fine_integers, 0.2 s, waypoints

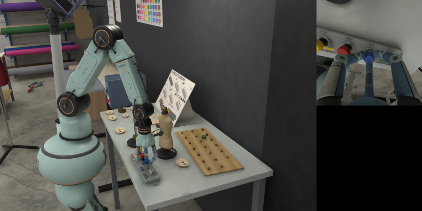R 264 -244 60, 0 0 -100, -26 -96 0, 20, tips 0 -18 146, 16 9 146, -15 9 146. Base. Camera -75 -1384 782, 32 88 -35, 93 -35 -5
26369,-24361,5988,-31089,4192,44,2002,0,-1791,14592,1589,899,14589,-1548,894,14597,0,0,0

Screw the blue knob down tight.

26372,-24360,5988,-29295,11204,27,510,0,-305,13818,-378,-47,13488,279,-286,13408,15,-6,0
